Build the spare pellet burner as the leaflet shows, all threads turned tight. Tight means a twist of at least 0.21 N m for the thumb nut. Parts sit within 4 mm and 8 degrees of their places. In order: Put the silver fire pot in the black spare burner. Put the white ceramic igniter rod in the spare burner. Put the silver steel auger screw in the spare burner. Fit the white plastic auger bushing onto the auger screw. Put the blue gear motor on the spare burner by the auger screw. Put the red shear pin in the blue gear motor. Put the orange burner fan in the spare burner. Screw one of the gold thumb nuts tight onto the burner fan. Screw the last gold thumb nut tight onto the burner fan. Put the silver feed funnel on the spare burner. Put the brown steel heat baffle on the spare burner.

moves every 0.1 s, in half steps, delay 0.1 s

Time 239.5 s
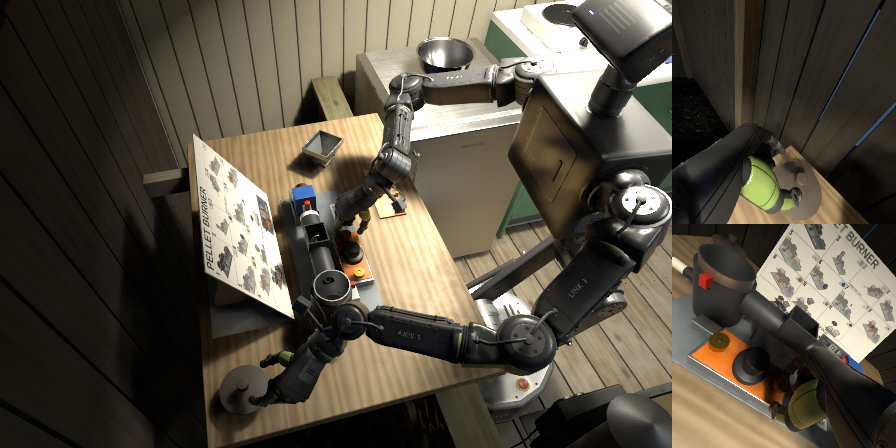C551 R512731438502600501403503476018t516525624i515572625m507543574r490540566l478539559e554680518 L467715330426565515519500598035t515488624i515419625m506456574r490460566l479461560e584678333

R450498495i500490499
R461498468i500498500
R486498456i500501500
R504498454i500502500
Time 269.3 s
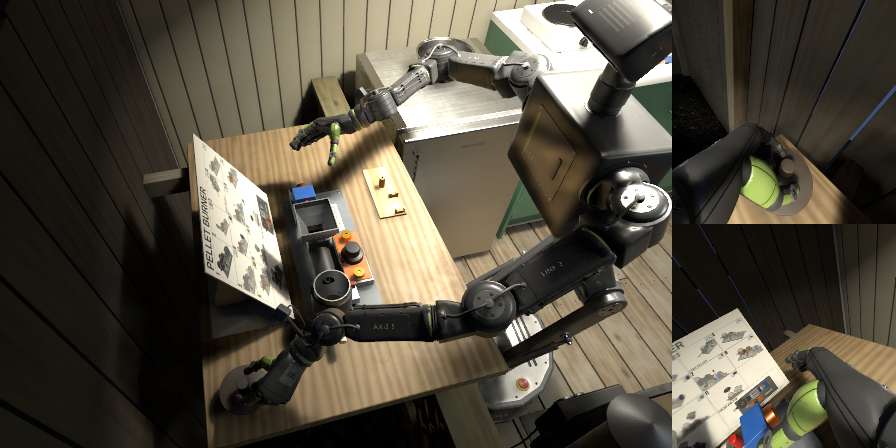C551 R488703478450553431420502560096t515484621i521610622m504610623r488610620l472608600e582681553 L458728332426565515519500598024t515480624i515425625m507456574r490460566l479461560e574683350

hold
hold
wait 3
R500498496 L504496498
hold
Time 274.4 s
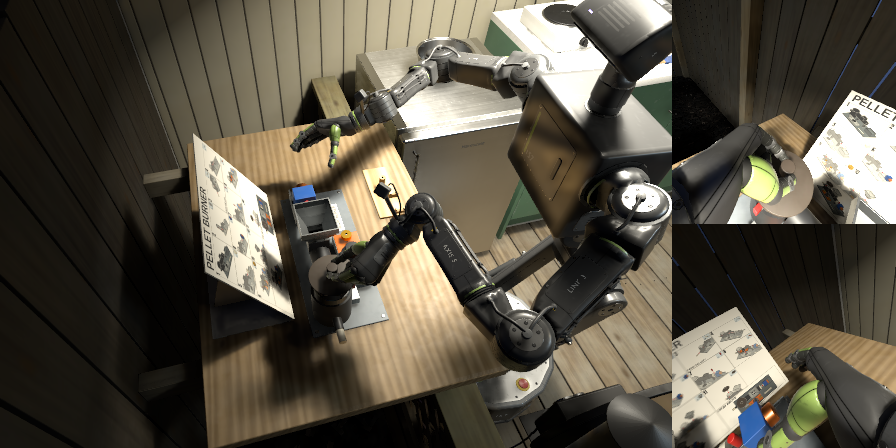C551 R487703477451553431420502559096t515484621i521610622m504610623r488610620l472608600e582682553 L503698383427565521527499596008t515469623i515436625m507455563r490457556l478458551e584678333

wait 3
L502496498500500498500
L496498498499502492500
L494498495499504488500
L494500495499502488500
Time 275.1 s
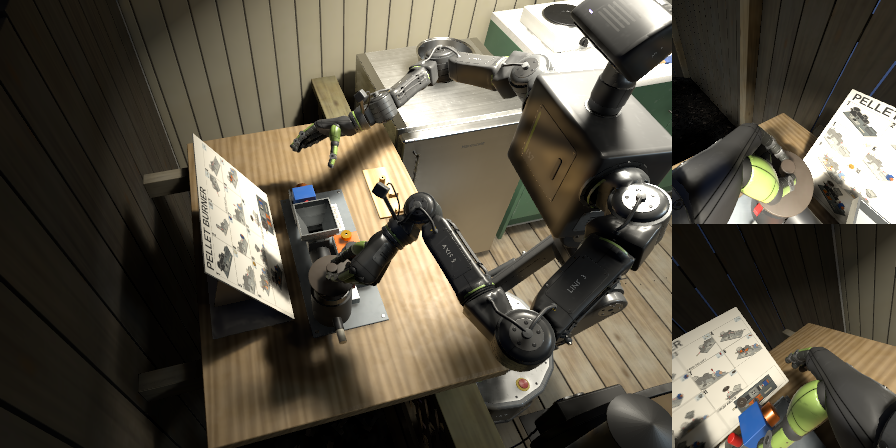C551 R488703477451553431420502559096t515484621i521610622m504610623r488610620l472608600e582682553 L502699383430568521528499596008t515469623i515436625m507455563r490457556l478458551e583677333

L496502496501502492500
L498504498
L498504498500500500500
L502506498498500504500
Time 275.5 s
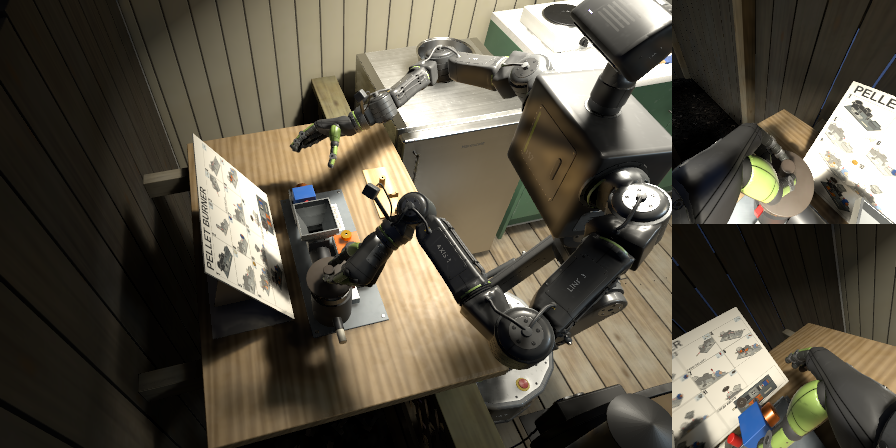C551 R487703478451553431420502559096t515484621i521610622m504610623r488610620l472608600e582682553 L501700382434572522529497596008t515469623i515436625m507455563r490457556l478458551e583677334

L506506501497500508500
L510508501499500510500
L512506503499500510500
L510506503499500508500t502482494i503520493
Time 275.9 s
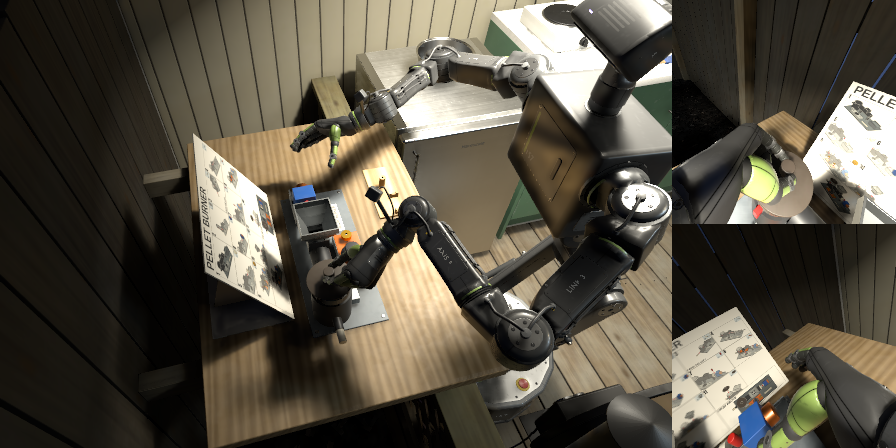C551 R488703478451553431420502559096t515484621i521610622m504610623r488610620l472608600e582682553 L501702382430568521529500596008t515469623i515436625m507455563r490457556l478458551e584679333

L508506503499500508500
Le500496498
hold
L500498498500500496500e497504506
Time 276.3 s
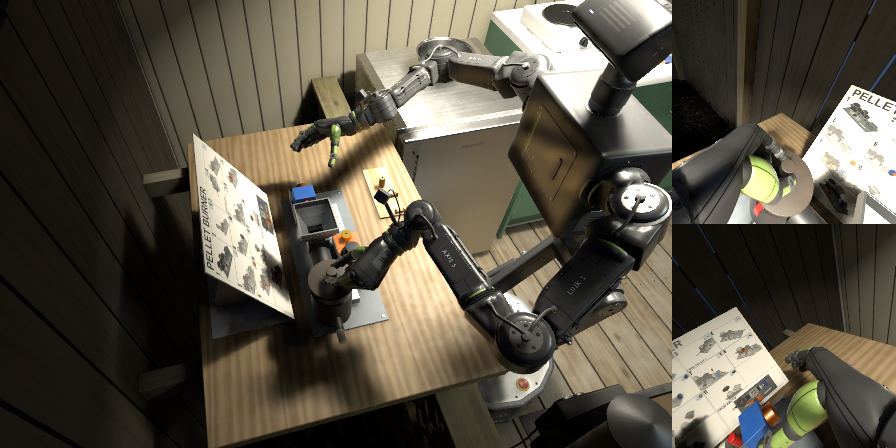C551 R488703477451553431420502559096t515484621i521610622m504610623r488610620l472608600e582682553 L502702383427565521529502596008t515469623i515436625m507455563r490457556l478458551e584679333

hold
L500498498
hold
hold
hold
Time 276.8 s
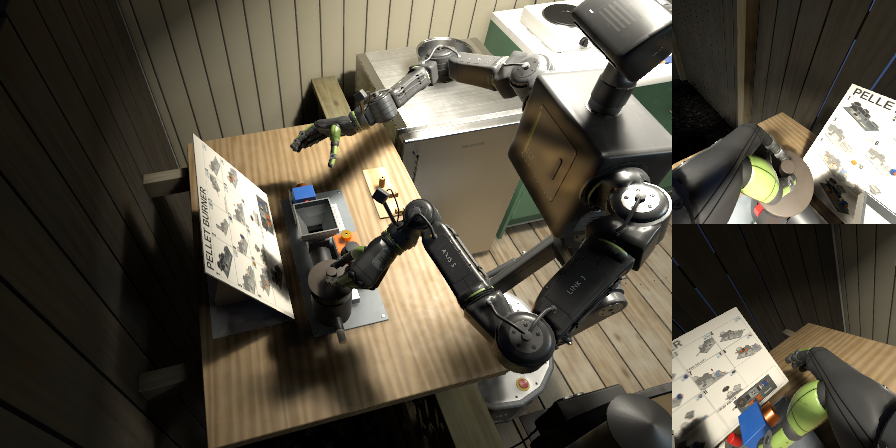C551 R488703478451553431420502559096t515484621i521610622m504610623r488610620l472608600e582682553 L502702383428566521529501596008t515469623i515436625m507455563r490457556l478458551e584680333

L500500498500500498500t501491497i502510497
Lt500499500i500501500
Lt500502500i500498500
Lt500504500i500496500
Lt500510500i500490500m500501503r500501502l500501501
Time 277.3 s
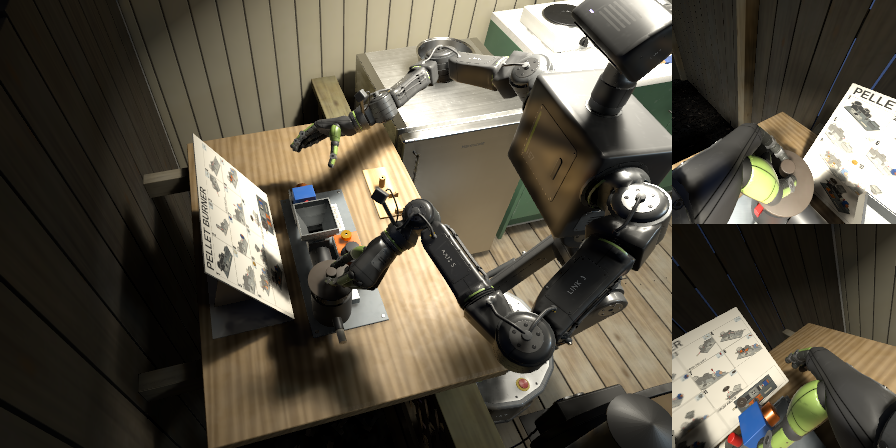C551 R488703478451553431420502559096t515484621i521610622m504610623r488610620l472608600e582682553 L502703383429567521529501596013t515473624i515433625m507455563r490457556l478458551e584680333

Lt500511500i500489500m500501507r500500504l500500503
Lt500508500i500493500m500502507r500501504l500501504
Lt500503501i500498500m499501507r500503504l501503504
Lm499500505r500503504l501502505
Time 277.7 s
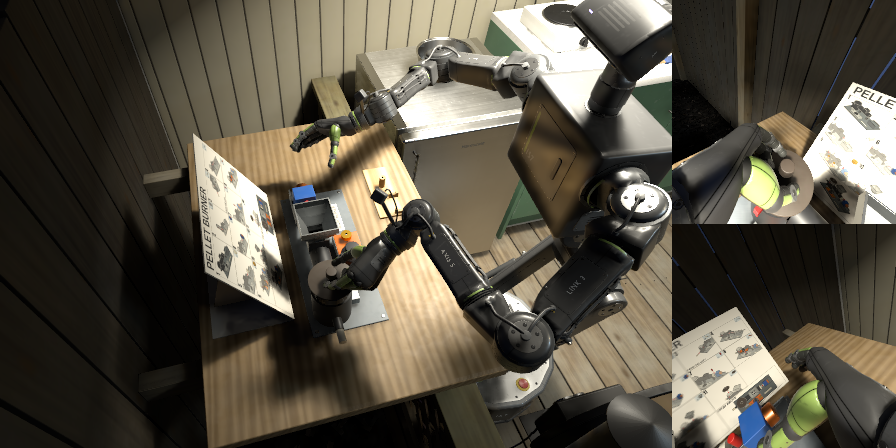C551 R488703478451553431420502559096t515484621i521610622m504610623r488610620l472608600e582682553 L502703383429567521529501596026t515482624i515424625m506457571r490459561l478461556e584680333

Lr500501504
Lr500500504
Lr500500502l500500502
L502494498m500500501r500500502
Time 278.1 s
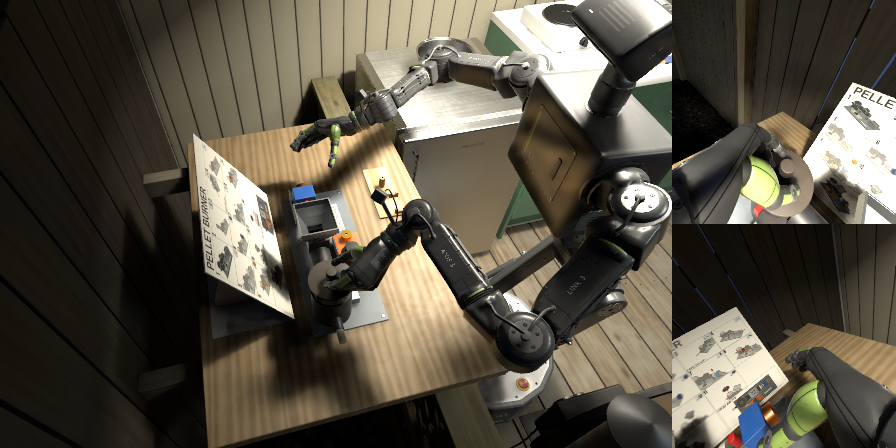C551 R488703478451553431420502559096t515484621i521610622m504610623r488610620l472608600e582682553 L502703383429567521529501596026t515482625i515425625m506457573r490460565l478461559e584680333

L504490498
L509480495
L513468491500498500500
L510456477500494502500
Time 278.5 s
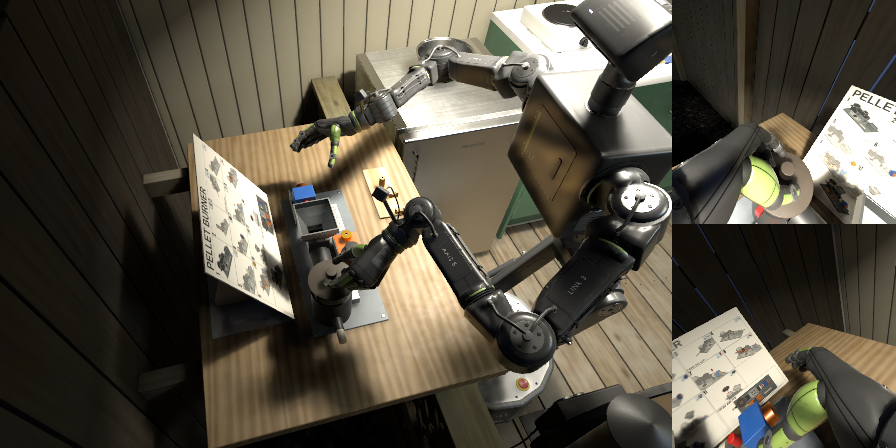C551 R487703478451553431420502559096t515484621i521610622m504610623r488610620l472608600e582682553 L503699382428567520528501596026t515482625i515425625m506457574r490460566l478461560e584679332

L504448458502488502500
L496442437502482504500e508472481
L490444419502476504500e512470475
L487450410501476506500e514474477
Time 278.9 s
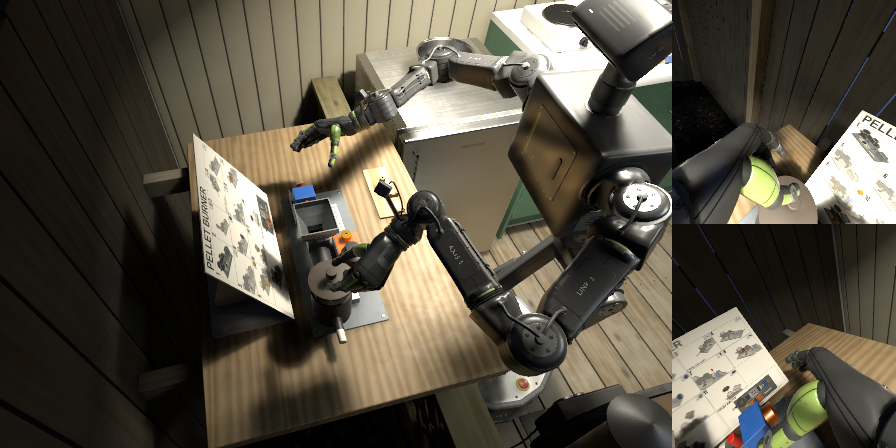C551 R488703478451553431420502559096t515484621i521610622m504610623r488610620l472608600e582682553 L502687369425565512516501599026t515482625i515425625m506457574r490460566l478461560e586673328

L486458414502478504500e516480477
L489466431502484504500
L493478453500488504500
L497488474500494502500
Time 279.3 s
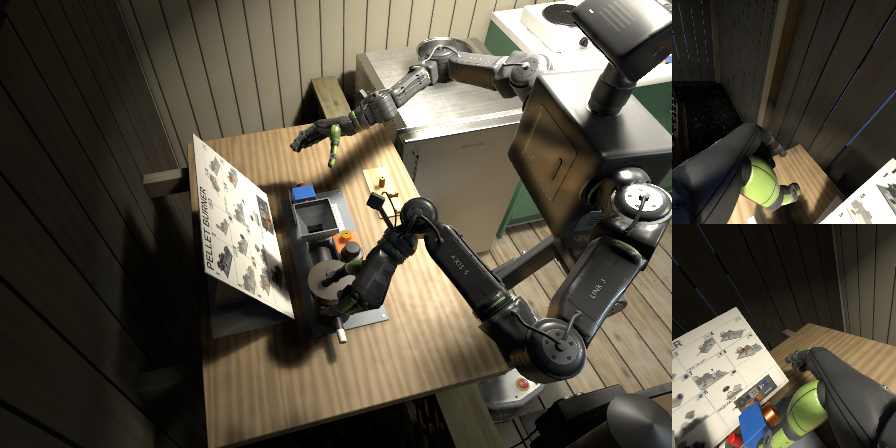C551 R488703477451553431420502559096t515484621i521610622m504610623r488610620l472608600e582682553 L500681354422562503504500600026t515482625i515425625m506457574r490460566l478461560e589670325

hold
hold
hold
hold
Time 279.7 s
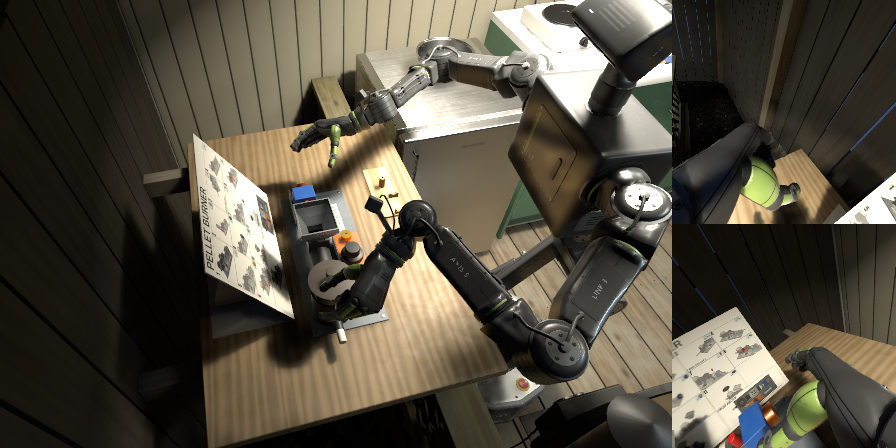C551 R488703477451553431420502559096t515484621i521610622m504610623r488610620l472608600e582682553 L499680353422562502503500600026t515482625i515425625m506457574r490460566l478461560e589670324

hold
hold
L502498500
hold
